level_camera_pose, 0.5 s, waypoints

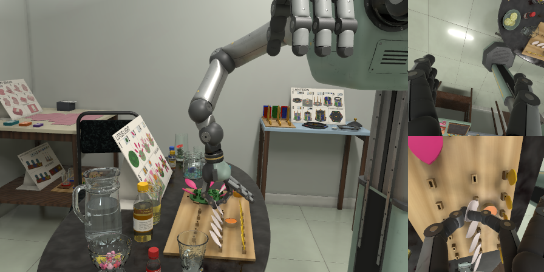R 68 465 1065, 16 99 -1, 98 -16 -8, 0, tips 0 -19 146, 23 101 130, 0 -6 134, -23 103 129. L 106 -19 426, 0 100 0, -13 0 99, 126, tips 0 76 145, 23 -74 147, 0 -74 147, -23 -74 147. Base. Camera 530, 1 22 98, 100 -3 0
R517616516516599499598484492000t500500500i500500500m500500500r500500500 L526495357500600500487500599126t500500500i500500500m500500500r500500500 B500500500

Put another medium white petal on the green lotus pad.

R517609523514599498594486469000t500508497i500501499m500496498
